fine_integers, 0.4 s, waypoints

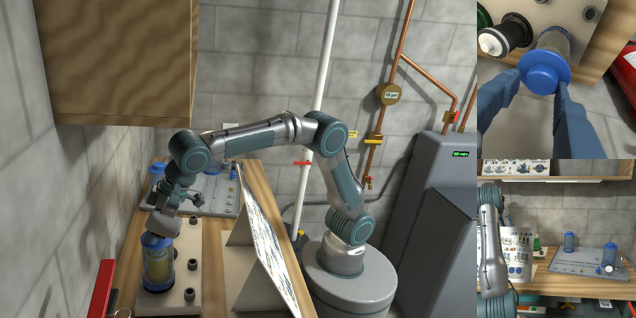R 465 510 200, 32 17 -93, -48 88 0, 53. Base. Camera 51 1014 720, 34 -84 -42, -91 -40 7
46542,50964,19996,-6849,26935,1225,5334,0,0,0

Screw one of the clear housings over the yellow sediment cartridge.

44601,49539,19945,-18982,22380,2403,5334,-7,-9,-3
